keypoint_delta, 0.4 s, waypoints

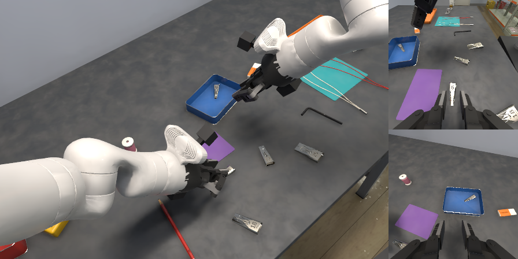R 75 511 529, -52 79 34, 54 -1 84, 32. L -3 577 362, 53 71 46, 66 0 -75, 25. Camera 640, -6 77 63, 100 8 0

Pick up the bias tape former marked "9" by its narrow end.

R519498497498501461476502472 L500512499501498503501498502
